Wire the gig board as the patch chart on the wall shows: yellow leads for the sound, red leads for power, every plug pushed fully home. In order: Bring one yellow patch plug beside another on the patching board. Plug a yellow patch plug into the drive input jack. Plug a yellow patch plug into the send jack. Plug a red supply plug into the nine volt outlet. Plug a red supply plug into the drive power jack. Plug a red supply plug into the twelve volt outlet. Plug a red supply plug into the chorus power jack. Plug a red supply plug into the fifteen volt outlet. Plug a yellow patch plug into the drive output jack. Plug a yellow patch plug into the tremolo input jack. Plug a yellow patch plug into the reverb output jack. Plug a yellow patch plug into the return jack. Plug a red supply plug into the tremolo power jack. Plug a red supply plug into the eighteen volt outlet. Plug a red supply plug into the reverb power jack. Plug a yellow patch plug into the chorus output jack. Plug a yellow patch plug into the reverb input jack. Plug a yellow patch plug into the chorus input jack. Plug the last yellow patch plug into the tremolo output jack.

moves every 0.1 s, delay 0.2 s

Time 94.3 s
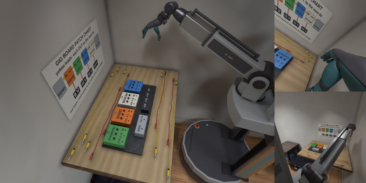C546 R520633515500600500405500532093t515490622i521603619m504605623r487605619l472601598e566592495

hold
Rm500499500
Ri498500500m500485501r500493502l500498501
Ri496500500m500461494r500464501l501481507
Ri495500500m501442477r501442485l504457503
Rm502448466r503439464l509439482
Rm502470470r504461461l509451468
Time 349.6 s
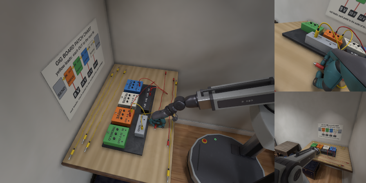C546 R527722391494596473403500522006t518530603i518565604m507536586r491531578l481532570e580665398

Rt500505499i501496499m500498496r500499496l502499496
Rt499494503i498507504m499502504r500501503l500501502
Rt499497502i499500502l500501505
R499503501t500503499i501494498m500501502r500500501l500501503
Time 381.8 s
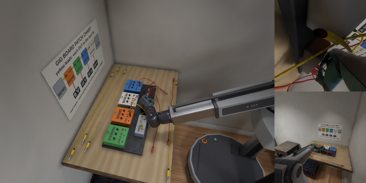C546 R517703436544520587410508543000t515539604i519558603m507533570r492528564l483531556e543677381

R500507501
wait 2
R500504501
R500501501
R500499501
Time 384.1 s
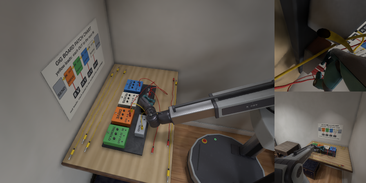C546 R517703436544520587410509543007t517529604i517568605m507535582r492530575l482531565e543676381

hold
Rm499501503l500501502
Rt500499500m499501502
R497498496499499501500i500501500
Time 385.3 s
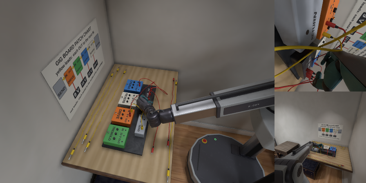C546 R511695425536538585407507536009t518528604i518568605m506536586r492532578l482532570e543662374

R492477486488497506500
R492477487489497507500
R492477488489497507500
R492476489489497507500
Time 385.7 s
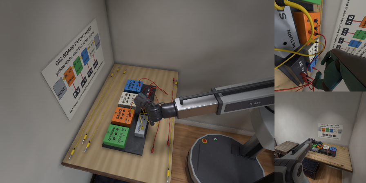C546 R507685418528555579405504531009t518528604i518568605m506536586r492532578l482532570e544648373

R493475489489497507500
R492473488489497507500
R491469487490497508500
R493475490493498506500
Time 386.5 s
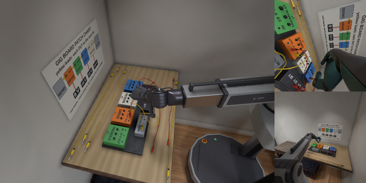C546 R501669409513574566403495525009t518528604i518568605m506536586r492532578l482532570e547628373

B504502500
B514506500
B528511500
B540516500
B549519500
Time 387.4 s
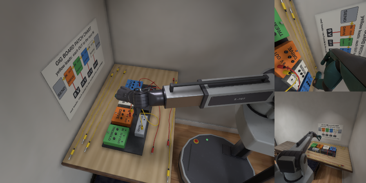C546 R475669408513574566403495525009t518528604i518568605m506536586r492532578l482532570e517628372

B535514500
B522508500
hold
hold
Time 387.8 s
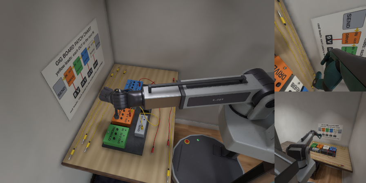C546 R456669407514574566403496525009t518528604i518568605m506536586r492532578l482532570e501628371

hold
hold
hold
hold
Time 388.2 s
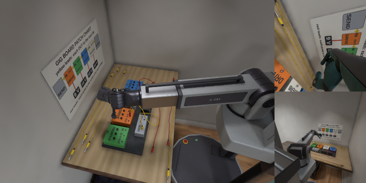C546 R455669407513574566403495525009t518528604i518568605m506536586r492532578l482532570e501628371

hold
R492510489495498500500
R484519478490495500500
R483521477487495501500
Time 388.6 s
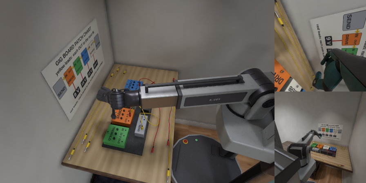C546 R455669407513575565403495525009t517528604i518568605m506536586r492532578l482532570e500629371

R487517484486496502500
R489516487486497502500
R490516487486497502500
R489516487486498502500
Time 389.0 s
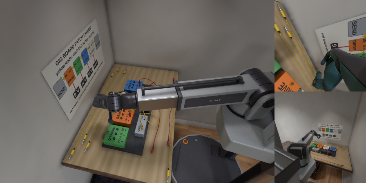C546 R449678397508585552402498519009t518528604i518568605m506536586r492532578l482532570e497631371

R489515487486498502500
R489516487486498503500
R489516487485498503500
R489516487485499503500
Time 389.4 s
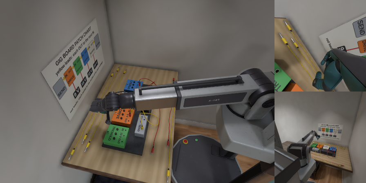C546 R444685390505594534401499516009t518528604i518568605m506536586r492532578l482532570e494634373

R489517487486500503500
R490517487486500503500
R490517487486499503500
R490517488487500503500
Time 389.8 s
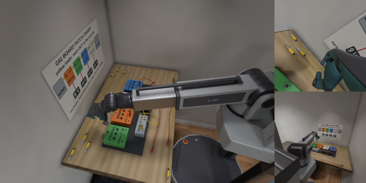C546 R439692383501599514401498516009t518528604i518568605m506536586r492532578l482532570e491639376

R489518488487501503500
R489518487486501503500
R490518487486501503500
R490517489487502502500
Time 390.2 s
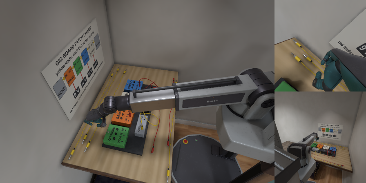C546 R435700376497600495401498517009t518528604i518568605m506536586r492532578l482532570e488647378

R491517489488502502500
R491517489488502502500
R491517489488503503500
R491520489488503502500
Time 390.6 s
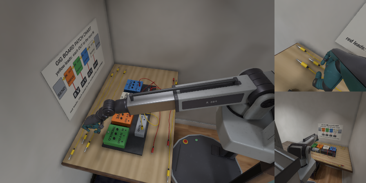C546 R430707370494597478402498519009t518528604i518568605m506536586r492532578l482532570e485654380

R491520489489503502500
R493518492493502501500
R496514495497500499500
R498508498
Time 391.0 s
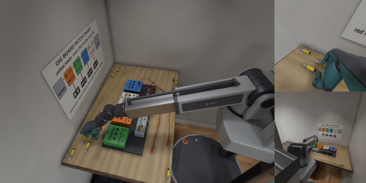C546 R427715365490592463403499524009t518528604i518568605m506536586r492532578l482532570e483664380

R499502500500500500500
hold
hold
R500500500
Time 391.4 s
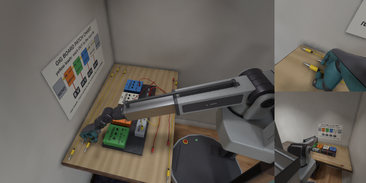C546 R426718364491592462403500524009t518528604i518568605m506536586r492532578l482532570e482665379

R499503497
R497505493500501500500
R496506492
R498506494
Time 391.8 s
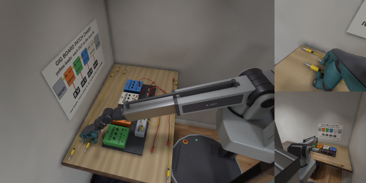C546 R425719362490592462403500524009t518528604i518568605m506536586r492532578l482532570e482666377

R499506497
R499506498
R499505499
R500504500
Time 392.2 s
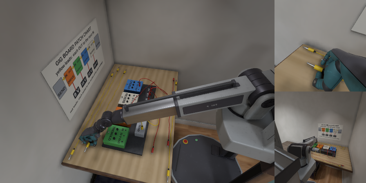C546 R425722360490592462403500525009t518528604i518568605m506536586r492532578l482532570e481669376

R500503501
R500504501t500502500i500499500
Rt500505500i500496500
R501503501
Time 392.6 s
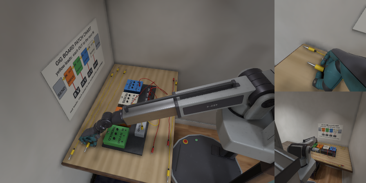C546 R424723360490592462403499525009t518528604i518568605m506536586r492532578l482532570e481670375

Ri500496500
Ri500496500
Ri500496500
Rt499502500i500496500
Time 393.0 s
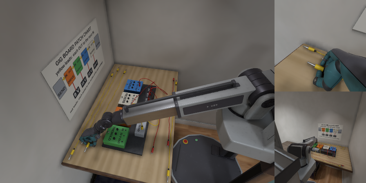C546 R425723360490592462403499525003t518532604i518565604m506536586r492532578l482532570e481670375

R500503501t500503500i501496499
Ri501496499
Rt500503500i501496499
R499503501t499500500i499500500
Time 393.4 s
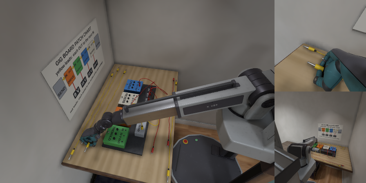C546 R425723360490592462403500525000t518533604i519561604m506536586r492532578l482532570e481670375

Rt499504498i500496498m500499499r500499498l501500499
Rt500508496i501492495m501498496r500499496l501499496
Rt500511495i502489494
Rm501498496r500499496l502499496
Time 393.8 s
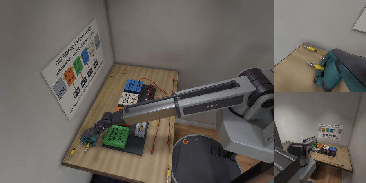C546 R425723360490592462403500525000t518535603i519559603m506535585r492531577l482532569e481670375

Rt500511495i502489494m500498496r500499496l502500496
Rm500498496r500499496l501500496
Rm500499496r500499496l501499496
R499503501m500499496r500499496l500499496
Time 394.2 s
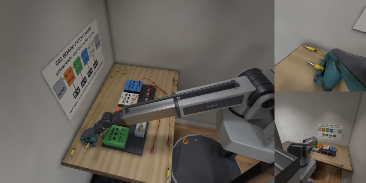C546 R425723360490592462403500525000t518536603i519559603m507533580r492530572l484531563e481670375

R499502501m500499496r500499496
R498497501m500499496r500499496l500500498
R496491502500500501500m500499496r500499496l500501498
R490484506500501503500t501509495i502490494m500500497r500500496
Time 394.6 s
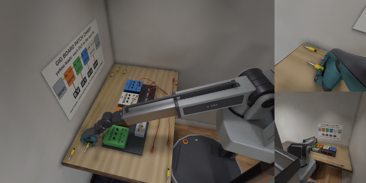C546 R424722360490592462403500525000t518536603i519559604m507532575r492529568l483530559e481669375

R484478512501501503500t500505497i501493496m500500497r500500496l500501498
R483474520505500501500t500504498i501495498
R487473526509499499500i501494497m500501498l501500500
R496477522511499498500m500501498
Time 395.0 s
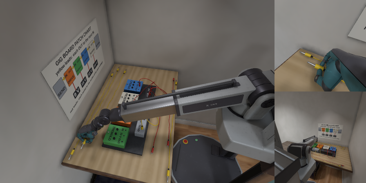C546 R419714364487593465403496525000t518536604i519559604m507532571r492528564l483531556e477663378

R505483515511499497500
R509487510511498496500t500504497
R510488510510498496500
R511488509510499496500
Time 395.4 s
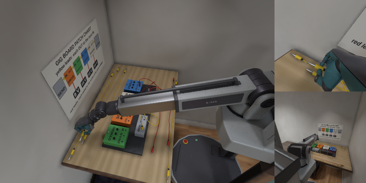C546 R419707372492598480403496522000t518536604i519560604m507532570r492528564l483531556e476653379

R512489509510499495500
R512489508511499495500
R512489508511499496500
R512490507510499496500
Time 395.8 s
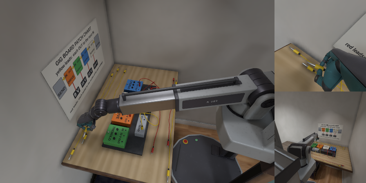C546 R424702376498600494402499520000t518536604i519560604m507532570r492528564l483531556e478647377

R513491507510500496500
R513491506510500496500
R513491506510500496500
R513492507511500496500
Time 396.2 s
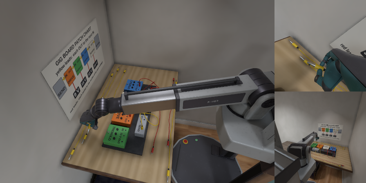C546 R430698379503600509402501520000t518536604i519560604m507532570r492528564l483531556e481643373

R513493506511501496500
R513493505510501496500t501505497i502493495
R514493505510500496500t501506497i502491495
R514494506510500496500t500505497i501493496
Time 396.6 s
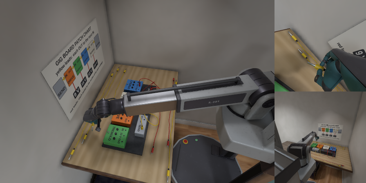C546 R436695382509597524402503521000t518536604i519559604m507532570r492528564l483531556e484640369

R514494506511501497500t500504498i501494497
R514494505511502497500i501494497
R514495505510502497500
R514496505510501497500t500506497i501492496
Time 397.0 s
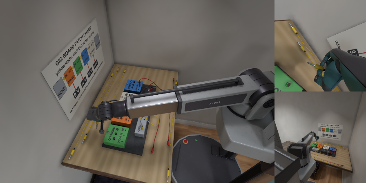C546 R442692384513591539403504522000t518536604i519559604m507532570r492528564l483531556e488639364

R514496504510501497500t500504497i501493496
R514496504510501497500t500504498i501494497
R514496505510502497500
R514497505511502497500
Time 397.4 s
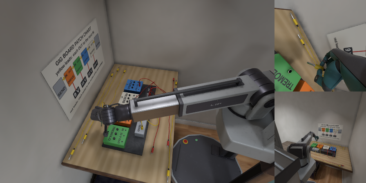C546 R448690386517584551403505525000t518536604i519559604m507532570r492528564l483531556e492640360

R514497504511502497500i501493496
R514498503510502497500t500506496i501492495
R514498504510502497500t500504497i501494496
R514498504511501498500
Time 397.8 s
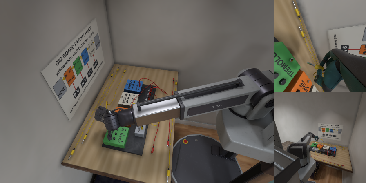C546 R455688388522575563404504528000t518536604i519559604m507532570r492528564l483531556e495642356

R514499504511501498500i501494497
R514499503510502498500
R514499504510502498500
R514500504510502498500
